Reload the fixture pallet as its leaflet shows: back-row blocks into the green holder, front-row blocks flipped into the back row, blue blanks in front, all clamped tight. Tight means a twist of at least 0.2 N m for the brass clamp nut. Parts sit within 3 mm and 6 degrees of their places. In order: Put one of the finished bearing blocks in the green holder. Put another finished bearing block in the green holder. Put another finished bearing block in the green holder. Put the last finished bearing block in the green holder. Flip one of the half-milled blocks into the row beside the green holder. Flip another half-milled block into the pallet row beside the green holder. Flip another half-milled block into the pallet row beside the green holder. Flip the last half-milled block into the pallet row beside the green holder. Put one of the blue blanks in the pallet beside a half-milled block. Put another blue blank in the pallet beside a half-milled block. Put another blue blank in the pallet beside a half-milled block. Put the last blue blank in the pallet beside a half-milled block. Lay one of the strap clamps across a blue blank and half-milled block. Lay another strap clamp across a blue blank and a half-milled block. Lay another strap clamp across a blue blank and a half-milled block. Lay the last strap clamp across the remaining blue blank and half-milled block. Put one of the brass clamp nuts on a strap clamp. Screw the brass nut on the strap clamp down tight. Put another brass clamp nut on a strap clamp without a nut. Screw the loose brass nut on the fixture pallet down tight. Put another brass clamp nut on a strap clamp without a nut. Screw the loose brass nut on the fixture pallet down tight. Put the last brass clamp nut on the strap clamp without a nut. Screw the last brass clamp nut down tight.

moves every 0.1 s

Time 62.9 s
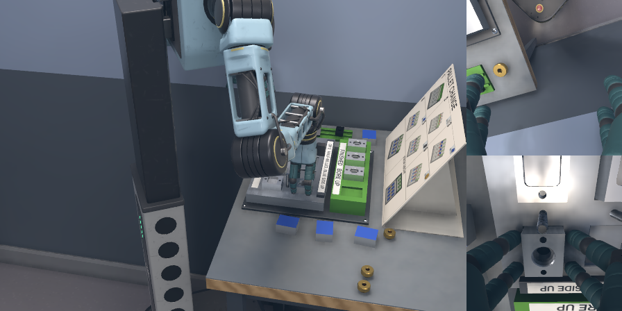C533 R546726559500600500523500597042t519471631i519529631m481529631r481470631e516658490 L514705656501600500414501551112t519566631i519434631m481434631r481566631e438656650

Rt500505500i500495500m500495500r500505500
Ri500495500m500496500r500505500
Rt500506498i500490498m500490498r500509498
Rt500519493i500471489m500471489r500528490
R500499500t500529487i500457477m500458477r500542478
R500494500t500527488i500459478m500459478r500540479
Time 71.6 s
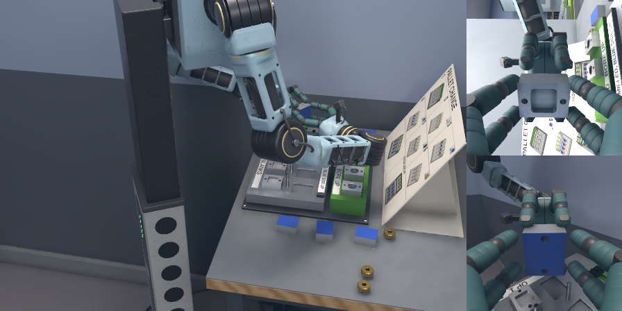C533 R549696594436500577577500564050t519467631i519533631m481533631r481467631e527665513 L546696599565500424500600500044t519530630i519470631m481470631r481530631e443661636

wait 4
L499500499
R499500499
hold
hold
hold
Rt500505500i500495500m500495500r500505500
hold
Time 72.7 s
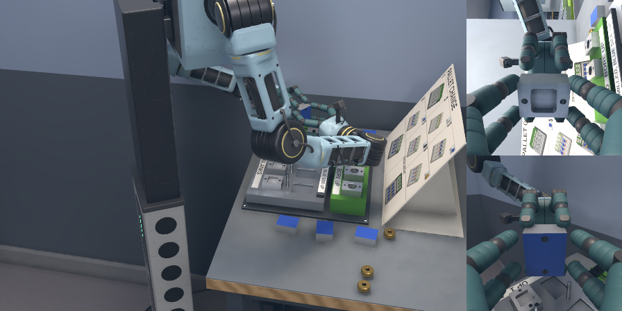C533 R549697593436500577577500564048t519468631i519532631m481532631r481468631e526665513 L546697598565500424500600500044t519530630i519470631m481470631r481530631e443661636

Rt500505500i500495500m500495500
Rt500505500i500495500m500495500r500505500
Rt500504500i500495500m500495500
Rt500506498i500490497m500490497r500510498
Rt500519493i500471489m500471489r500528490
Rt500529487i500457477m500457477r500541478
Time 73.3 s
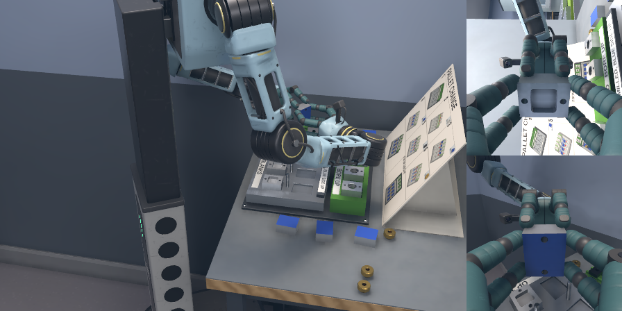C533 R549697593436500577577500564035t519475631i519526631m481526631r481475631e526665513 L546697598565500424500600500044t519530630i519470631m481470631r481530631e443661636

Rt500527488i500459478m500459478r500539479
Rt500525489i500462480m500461480r500536481
Rt500523491i500463482m500463482r500534483
Rt500522491i500464483m500464483r500533484
Rt500522492i500465484r500533485
Rm500465484r500532485
Rt500521492
Ri500466484 Lt500492499i500514497m500514497r500487497
L498499501t500499500i500499500m500501500r500501500
Lt500502500i500498500m500498500r500502500
Lt500504500i500496500m500496500r500504500
R501500498 L495500504t500505500i500495500m500495500r500505500
R504499494 L490500511t500505500r500505500
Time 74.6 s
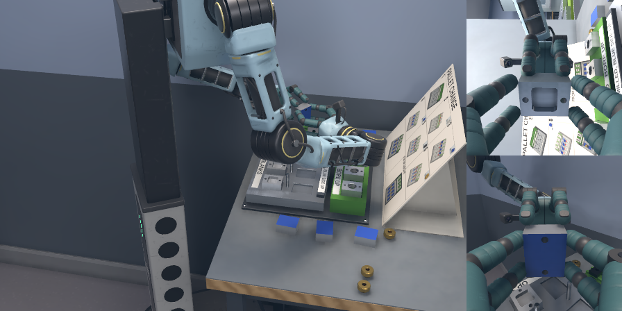C533 R550697593436500577577500564033t519476630i519526631m481526631r481476630e527665513 L545697599565500424500600500052t519534631i519466631m481466631r481534631e443660636

R507499490 L483500520t500503500r500503500
R509499487 L475499529
R510500487499500497500 L465498537
R511500489496500493500 L454495544
R511500495491499484500 L443494542
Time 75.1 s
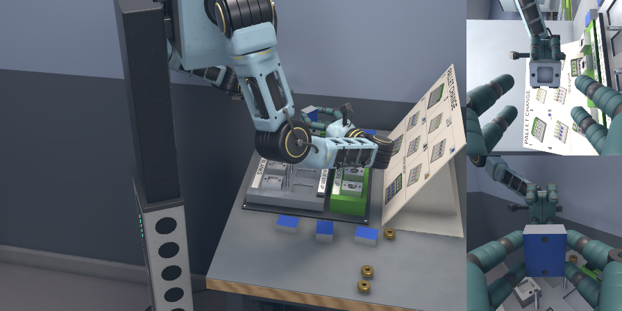C533 R554697589436503577577499564033t519476630i519526631m481526631r481476630e529664511 L534696610565501424499600501058t519537631i519463631m481463631r481537631e435655640

R509501504484497473500 L434494534
R507503514478495463500 L436497524
R505505520473493456500 L446503517
R504507525471490454500 L462506512e488486504
R503510529470487454500
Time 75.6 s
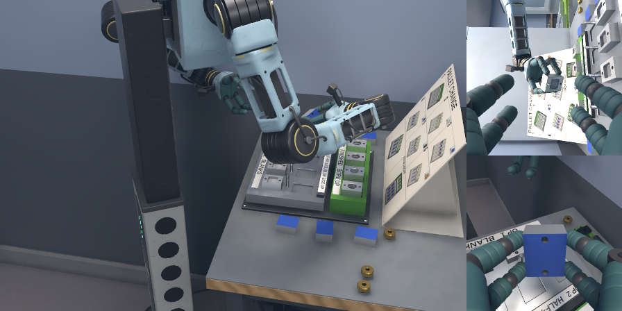C533 R556700593442548566568484572033t519476630i519526631m481526631r481476630e533661506 L512695619565501424500600501058t519537631i519463631m481463631r481537631e423644641

R503514531469485455500 L491503504
R502519532467483457500
R502527532466482460500
R501536530466482464500
R501541525471484470500
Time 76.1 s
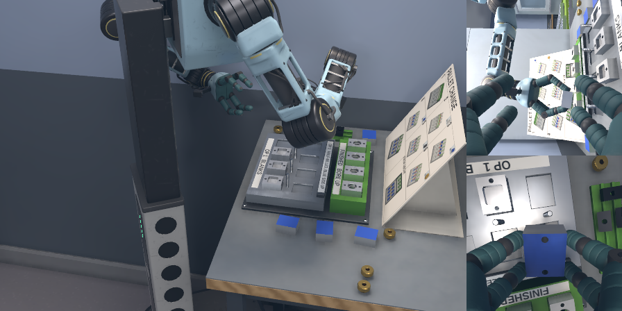C533 R557711606482596519534488593033t519476630i519526631m481526631r481476630e544659523 L509697621565500424500600500058t519537631i519463631m481463631r481537631e422644641

R500541516480488479500
R500532508488493488500
R500519502
R499509499
hold
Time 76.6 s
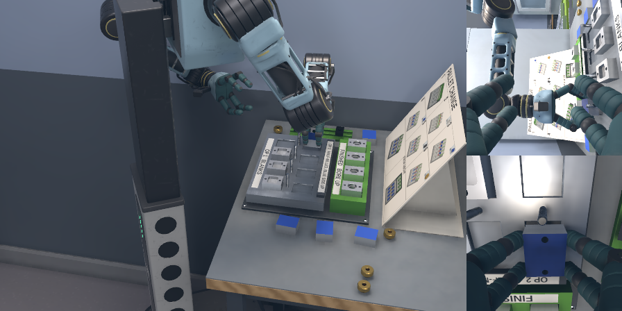C533 R558723610500600500522500597033t519476630i519526631m481526631r481476630e544658536 L509697621565500424500600500058t519537631i519463631m481463631r481537631e422644641

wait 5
L500500498
hold
hold
hold
R499501499500500498500
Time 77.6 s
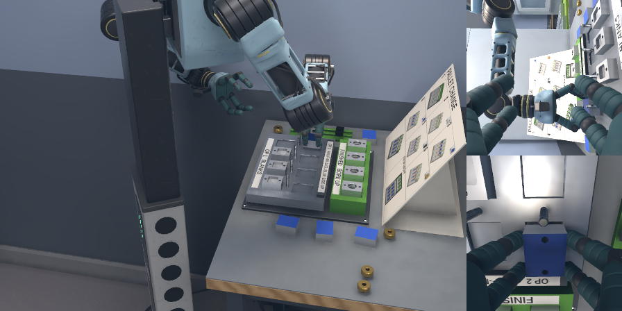C533 R558724610500600500522500597033t519476630i519526631m481526631r481476630e544658536 L509697621565500424500600500058t519537631i519463631m481463631r481537631e422644641

R499503499500500497500
R499507499
R499509499
R499507499t500520493i500465484
R499504499
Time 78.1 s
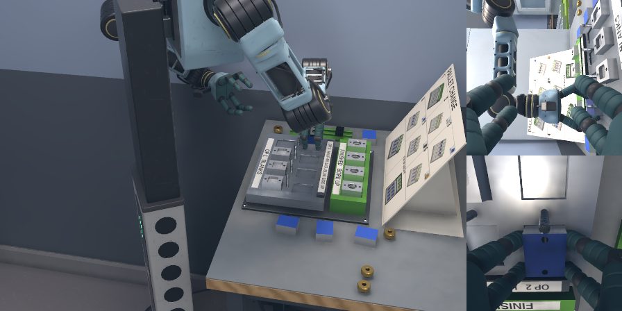C533 R557726610502600500523500597033t519476630i519525631m481525631r481476630e543659536 L509697621565500424500600500058t519537631i519463631m481463631r481537631e422644641

Rt500521493m500464483r500533485
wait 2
Rt500511497i500481494m500481494r500518494
R500499499t500500499i500501500m500501500r500500499
Rt500498500i500502500m500502500r500498500
R500497499t500496500i500504500m500504500r500496500
R499488499t500494501i500505500m500505500r500494501
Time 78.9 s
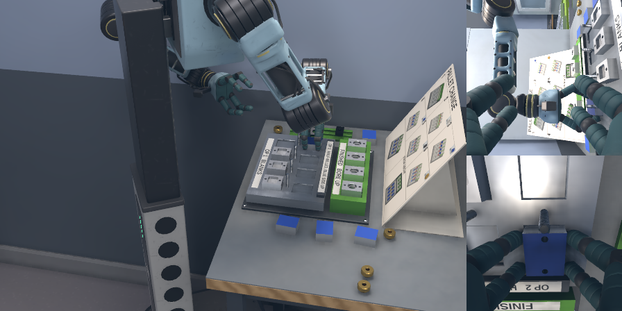C533 R558726610502600500522500597039t519473630i519528631m481528631r481473630e543659536 L509697621565500424500600500058t519537631i519463631m481463631r481537631e422644641

R499476498501500500500t500494501i500505500m500505500r500494501
R501461495504500503500
R502449491509499507500
R505438482519498515500
R508433472529496523500
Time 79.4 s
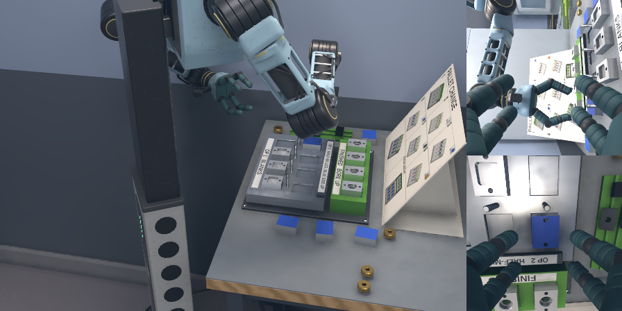C533 R558711608495599509522492597050t519467631i519533631m481533631r481467631e546658528 L509697621565500424500600500058t519537631i519463631m481463631r481537631e422644641

R512435459541495531500
R515442450550494536500
R517450444556495538500e472496438
R520457440559496539500e471500460
R521462436558498537500
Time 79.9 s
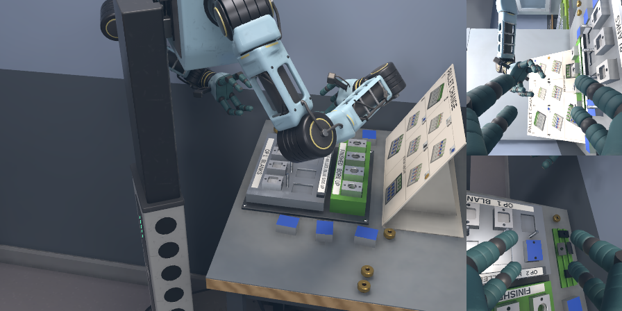C533 R563688591448561560531448580050t519467631i519533631m481533631r481467631e540657502 L509697620565500424500600500058t519537631i519463631m481463631r481537631e422644641

R522465435555499534500
R519469442542500525500
R514475454528501516500
R508483471
R503491485507500504500
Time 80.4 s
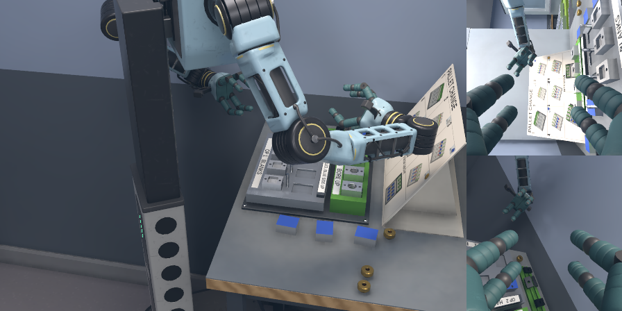C533 R570675570436503577553429547050t519467631i519533631m481533631r481467631e537657499 L509697620565500424500600500058t519537631i519463631m481463631r481537631e422644641

hold
hold
hold
hold
L500500498500501500500
L500500492498504502500
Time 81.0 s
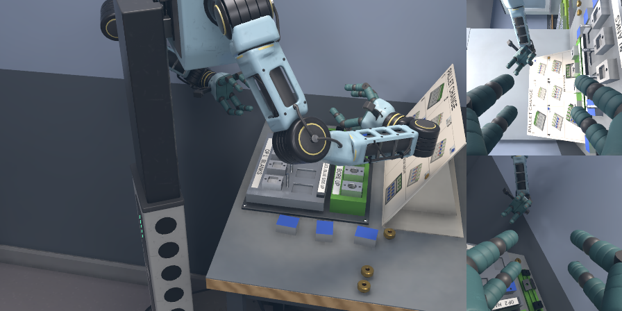C533 R571674569436500577554429545050t519467631i519533631m481533631r481467631e537657499 L509697620565500424500600500058t519537631i519463631m481463631r481537631e422644641

L500500482496509505500e505506499
L499501468494515510500e509511497
L498502454494523515500e514516495
L496503444495530520500e519520496
L493505438499535526500e525523496
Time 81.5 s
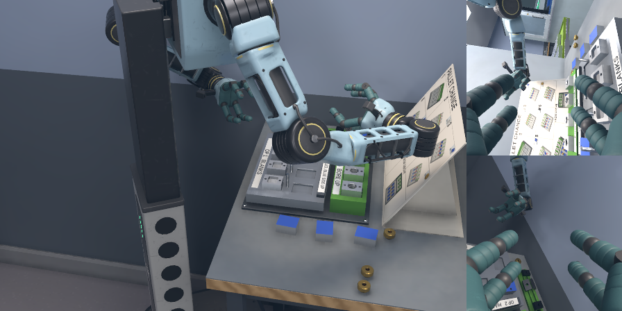C533 R571674569436500577554429545050t519467631i519533631m481533631r481467631e537657499 L509697606545501411485599494058t519537631i519463631m481463631r481537631e426649641

L490509437506538532500e530526496
L489513442515539536500e535527496
L491518452527536539500e540528496
L496521465539530538500e544527496
L504523480550521535500e547525497
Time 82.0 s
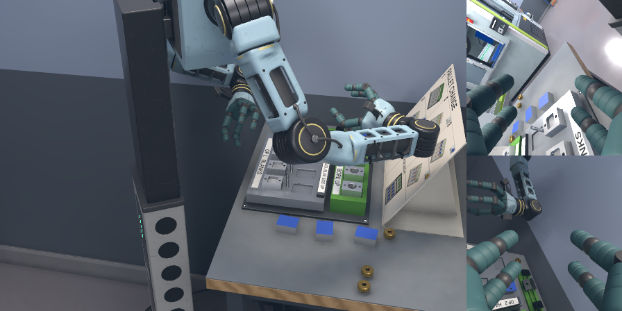C533 R571674569436500577554429545050t519467631i519533631m481533631r481467631e537657499 L505703583489528405443577529058t519537631i519463631m481463631r481537631e440659639

L515522494559510529500
L527518507564498521500
L537511517564486511500e548515497
L545501522561477502500e545511498
L548493525555471494500e541508499
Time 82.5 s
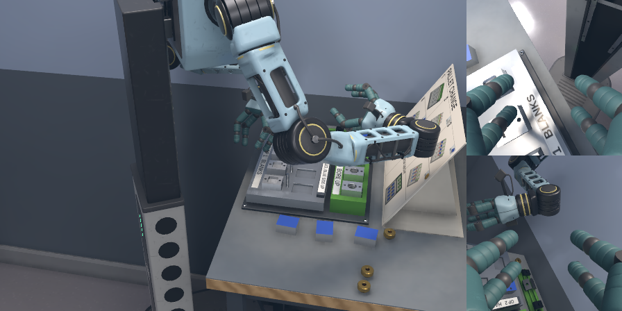C533 R571674569436500577554429545050t519467631i519533631m481533631r481467631e537657499 L515712586471583452424510564058t519537631i519463631m481463631r481537631e460667639

L547485524547468488500e537506498
L542481522537469485500e531504499
L535480518528472484500e525502499
L526482513519478486500e519501500
L516487508512486490500
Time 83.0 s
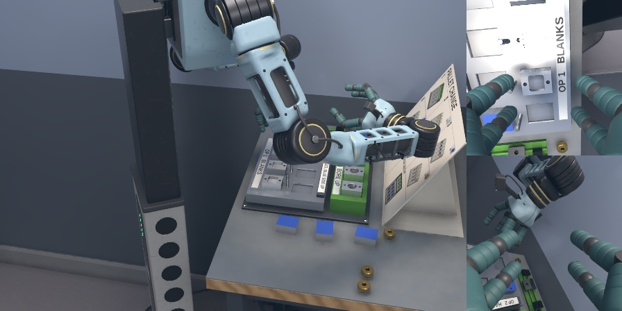C533 R571674568436500577554429545050t519467631i519533631m481533631r481467631e537657499 L532705596495600495404497529058t519537631i519463631m481463631r481537631e472668639

hold
L502497502
hold
L499500501500499500500
hold
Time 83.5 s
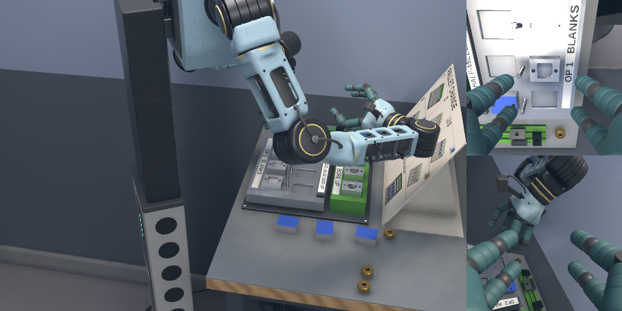C533 R571674568436500577554429545050t519467631i519533631m481533631r481467631e537657499 L535704597500600500403500523058t519537631i519463631m481463631r481537631e474668639

Lt500501500i500499500m500499500r500501500
L498507502
L498518502
L498531503
L498541502
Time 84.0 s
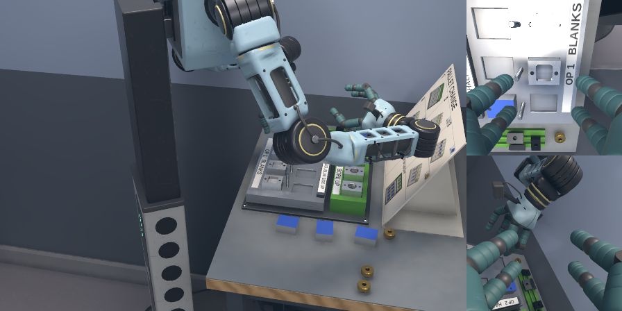C533 R571674568436500577554429545050t519467631i519533631m481533631r481467631e537657499 L535709597500600500402500522060t519538631i519462631m481462631r481538631e472668639

L498543502
L498540502
L498533501
L498525501
L499517501
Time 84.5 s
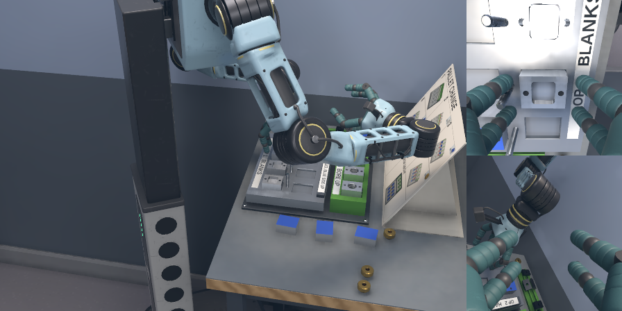C533 R571674569436500577554429545050t519467631i519533631m481533631r481467631e537657499 L534724598499600500402499522060t519538631i519462631m481462631r481538631e471668640

hold
hold
hold
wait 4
L498499501
hold
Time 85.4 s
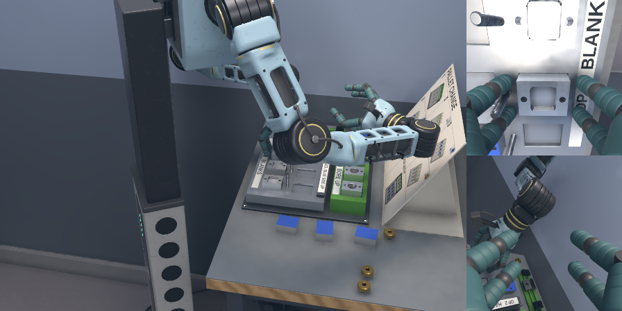C533 R571674568436500577554429545050t519467631i519533631m481533631r481467631e537657499 L534726598500600500402500522060t519538631i519462631m481462631r481538631e471668641

hold
L499500501
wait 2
Lt500495500i500505500m500505500r500495500
L499501500
Lt500495500i500505500m500505500r500495500
Lt500495500i500505500m500505500r500495500
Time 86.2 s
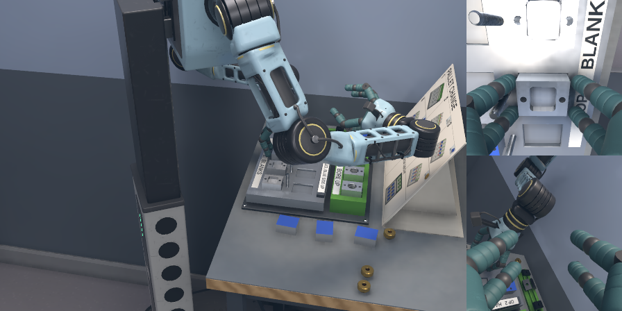C533 R571674568436500577554429545050t519467631i519533631m481533631r481467631e537657499 L534726598500600500402500522051t519533631i519466631m481466631r481534631e471668641

Lt500500501i500501500m500501500r500499500
Lt500492499i500514498m500514498r500487498
Lt500479494i500533489m500533489r500468490
L498498501t500468487i500547476m500548476r500454477
L498493501t500471489i500544478m500544478r500457479
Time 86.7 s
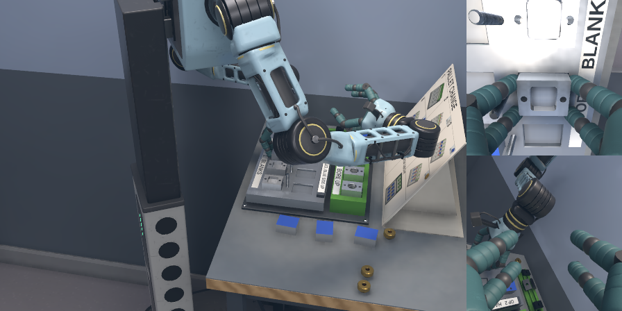C533 R571674569436500577554429545050t519467631i519533631m481533631r481467631e537657499 L534726598500600500402500522043t519529630i519470631m481470631r481528630e471668641

L498486501t500476492i500538483m500538483r500464484
L498477499498498499500t500482495i500532488m500511496r500490497
L499470500497496498500t500488497i500523493m500495503r500506503
L500460501491489494500t499495499i500513497m500486506r500514506
L501453502485481491500t499497500i500509498m500484506r500516506
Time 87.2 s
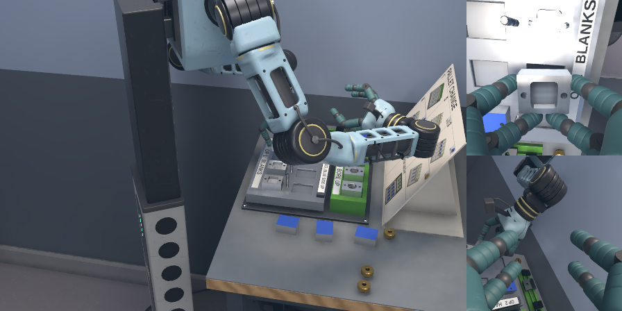C533 R571674568436500577554429545050t519467631i519533631m481533631r481467631e537657499 L534717598503600496402503518045t519530630i519469631m481491625r481509625e468668641

L502453503476472488500t499498500i500506499m500485504r500515504
L503457504469465487500t500499500i500503499m500490502
L504464504464462489500t500500501i500499500m500492501r500508501
L505469504461462491500t500499500i500501500m500499500r500501500
L505475503458463494500t500496500i500508499m500502500r500492498
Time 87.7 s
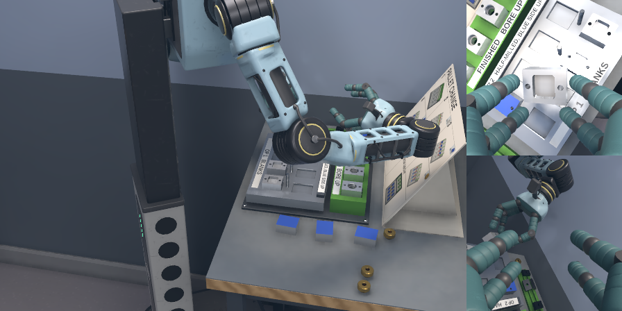C533 R571674569436500577554429545050t519467631i519533631m481533631r481467631e537657499 L537699598531586459409515462046t519531631i519469631m481476629r481524629e449663641

L506479503455466496500t500485497i500522495m500514497r500486497
L506483504453468499500t500498500i500501500m500494501r500507502
R498500502 L507485505451471502500i500494501m500491502
R493502509 L507487505449475504500e482488495
R491503511 L506491505461482504500e491493495
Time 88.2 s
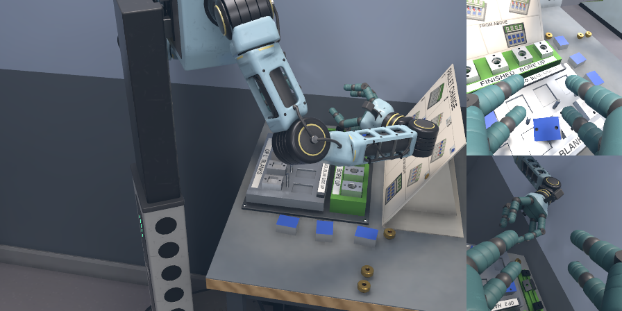C533 R570674570436500576554429545050t519467631i519533631m481533631r481467631e537657499 L540691598555548431432478430040t519528631i519472631m481472631r481527631e434655638

L504495504
hold
hold
hold
hold
L499492500
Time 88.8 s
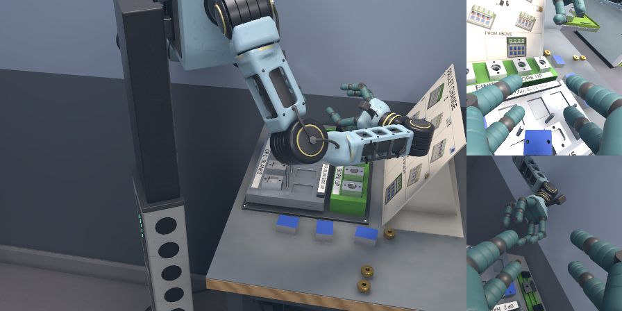C533 R569675571436500577554429545050t519467631i519533631m481533631r481467631e536658500 L541691598559539429437468430041t519528631i519471631m481471631r481529631e434655637

L499483500
L500472496
L501465490
L504466478
L507471468
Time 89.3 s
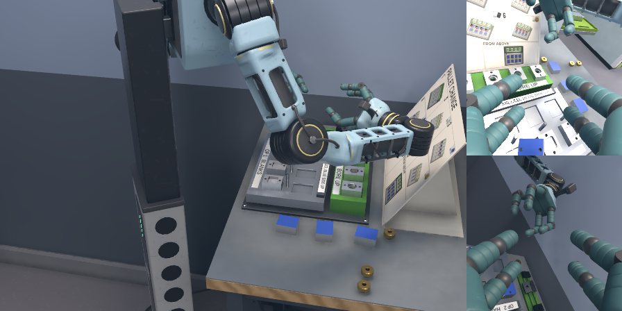C533 R569675571436500577554429545050t519467631i519533631m481533631r481467631e536658500 L542682596559539429437468430041t519528631i519471631m481471631r481529631e433654635

L508481464
L508489468
L505495479
hold
L499499497
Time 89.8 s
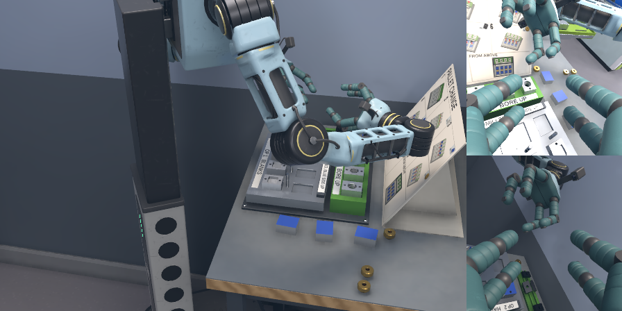C533 R569675571436500577554429545050t519467631i519533631m481533631r481467631e536658500 L545676584559539429437468430041t519528631i519471631m481471631r481529631e437656628

hold
hold
hold
Rt500499500i500501500m500501500r500499500 L498505514501500501500e499500504
R497500502499500499500 L498510530502500503500
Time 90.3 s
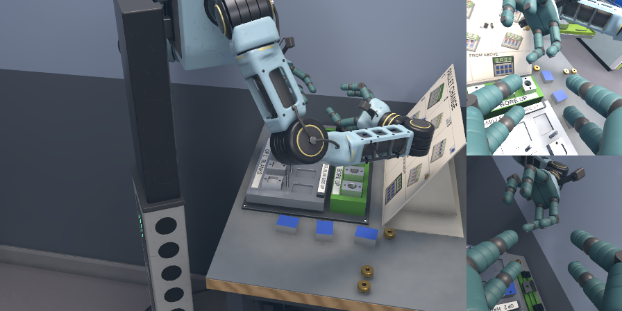C533 R569675571436500577554429545051t519467631i519533631m481533631r481467631e536658500 L545676586558540429437468430041t519528631i519471631m481471631r481529631e437656629

R488505508497498495500 L503516549505499508500
R478511516492494489500 L510519563509497513500
R467515524483487478500 L516521572514495520500
R459517529474479466500 L517521575518493525500
R458517530468472458500 L511522576523490530500
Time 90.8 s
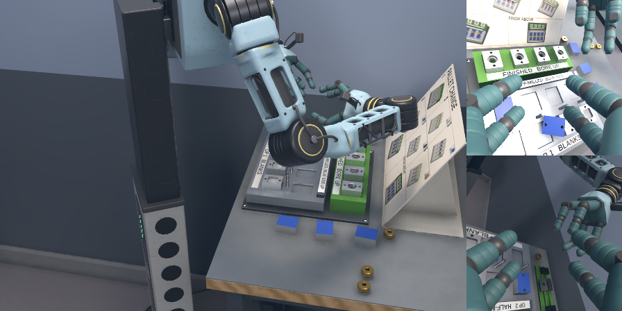C533 R557681578429532562525429566052t519466631i519534631m481534631r481466631e535657498 L548685612549562439448465422041t519528631i519471631m481471631r481529631e444661639

R459518529466467455500 L501523576528487534500
R462520528465464455500e543488529 L484524572531485535500
R463523528464462456500e555482544 L468524566532483534500
R464530527463460459500e562473563 L452524557531484531500
R466539524462460462500e558467584 L442523550528485527500
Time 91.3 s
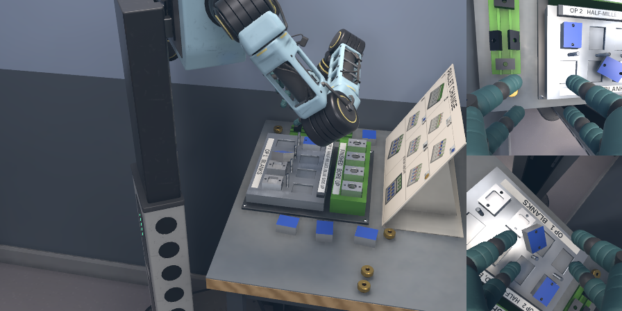C533 R542691588447585504456468584052t519466631i519534631m481534631r481466631e552652512 L540695637522594473477478405041t519529631i519471631m481471631r481529631e453664650

R472552518464464467500e539470592 L437523545524488521500
R479560512469470473500e513482588 L439522542519491516500
R488557506479480481500 L449519538514494511500
R493546502488488489500 L463515531509496507500
R497529499 L479510520505498504500
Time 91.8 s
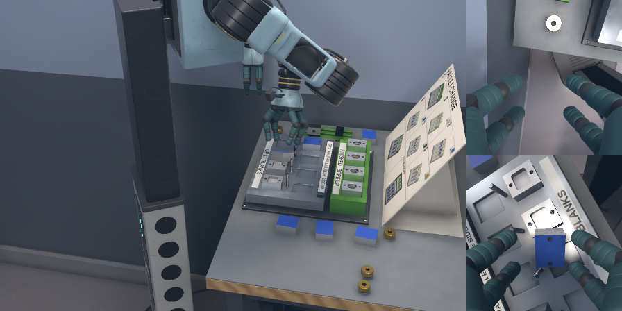C533 R535714592488589455424521561052t519466631i519534631m481534631r481466631e557646543 L516704655502600499493499400041t519529631i519471631m481471631r481529631e440656654

L490505509
hold
hold
hold
hold
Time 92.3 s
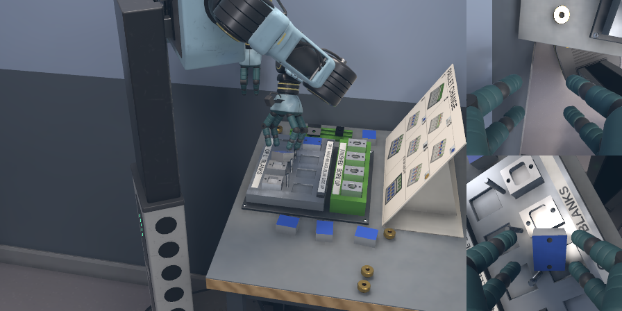C533 R535716592489589455423521560052t519466631i519534631m481534631r481466631e556646545 L514705657500600500493500400041t519529631i519471631m481471631r481529631e438655655

hold
hold
L499500497
hold
hold
L499499498
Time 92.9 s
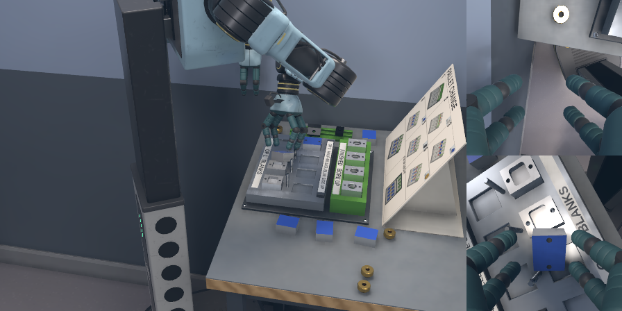C533 R535716592489589455423521560052t519466631i519534631m481534631r481466631e556647545 L514705656500600500493500400041t519529631i519471631m481471631r481529631e438655654

hold
hold
R499506498
R499512498500499500500
R498516498
R498517499
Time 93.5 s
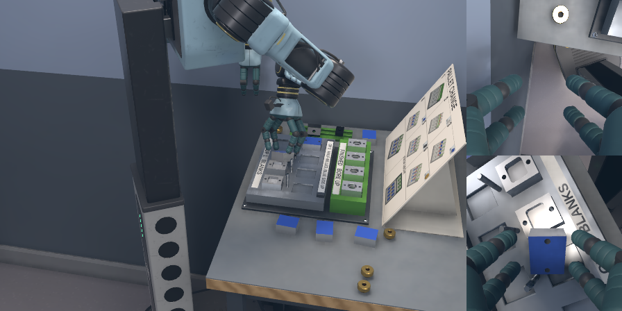C533 R535720592489589455423521560052t519466631i519534631m481534631r481466631e555647545 L514705656500600500493500400041t519529631i519471631m481471631r481529631e438655654

R499513499
hold
hold
hold
R499500498
hold
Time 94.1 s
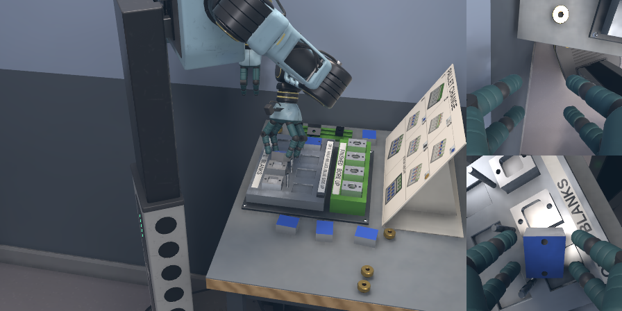C533 R535723592490589455423521560052t519466631i519534631m481534631r481466631e554648546 L514705656500600500493500400041t519529631i519471631m481471631r481529631e438655654

Rt500505500i500490500m500490500r500505500
R499500499
Rt500505500i500495500m500495500r500505500
Rt500505500i500496500m500496500r500505500
Rt500505500r500505500
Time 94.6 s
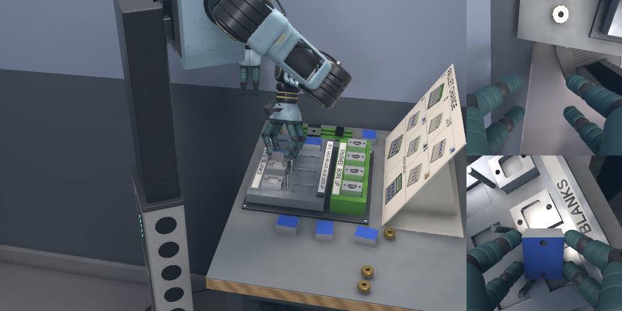C533 R534723592490589455423521560039t519472631i519527631m481527631r481472631e554648546 L514705656500600500493500400041t519529631i519471631m481471631r481529631e438655654

Rt500506499i500490498m500489498r500511498
Rt500519493i500470488m500470488r500529488
Rt500529487i500456475m500456475r500543476
R499496499t500527488i500459477m500459477r500541478
R500490499t500524490i500462480m500462480r500537481
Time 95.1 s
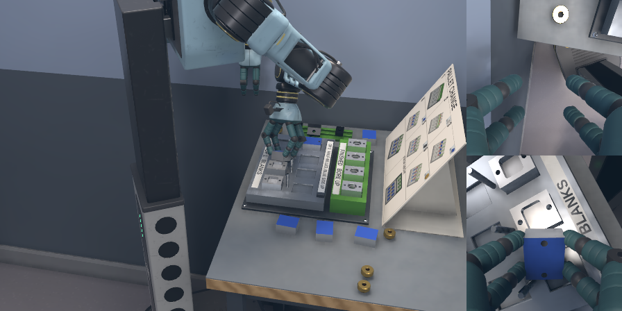C533 R534722592490589455423521560033t519476630i519525631m481525631r481475631e554648546 L514705656500600500493500400041t519529631i519471631m481471631r481529631e438655654

R502479499501503498500t500522491i500463482m500463481r500535483
R505468499503509495500t500521492i500464483m500464482r500534484
R510463498506517490500i500465483
R517464498509528485500i500464482
R522472498513537482500
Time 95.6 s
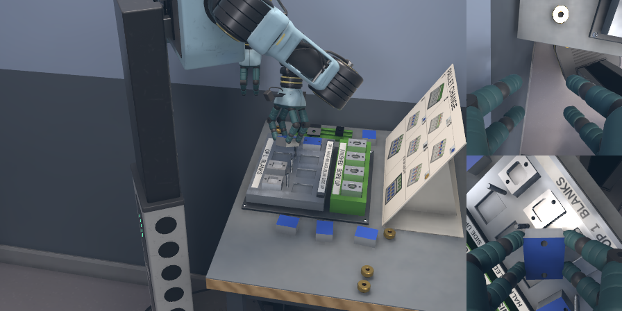C533 R538710592492593465440524576033t519475630i519525631m481525631r481475631e559646539 L514705656500600500493500400041t519529631i519471631m481471631r481529631e438655654

R526482498515544481500
R527495498517547483500
R527507498517548485500e496504460
R525519498517544488500
R521529498514537491500
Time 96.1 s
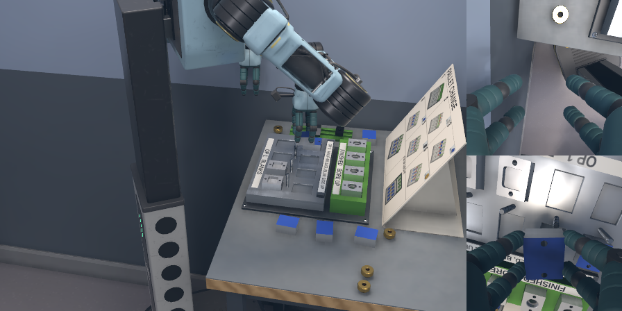C533 R549711593498600492503509600033t519475630i519525631m481525631r481475631e560647523 L514705656500600500493500400041t519529631i519471631m481471631r481529631e438655654

R515535498511526495500
R508536499507516497500
R503529499
hold
R499508499
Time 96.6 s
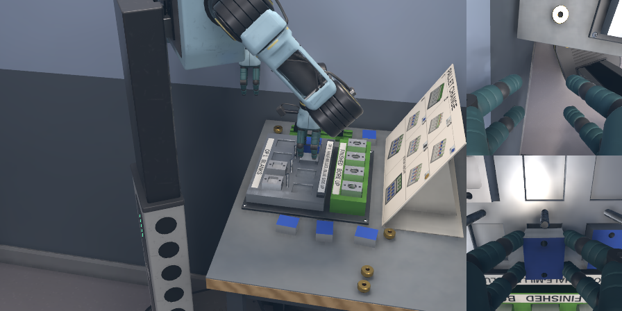C533 R553723593500600499522501598033t519475630i519525631m481525631r481475631e555650519 L514705656500600500493500400041t519529631i519471631m481471631r481529631e438655654

hold
hold
hold
R498501500501500499500
R498504500502500499500
R498507500
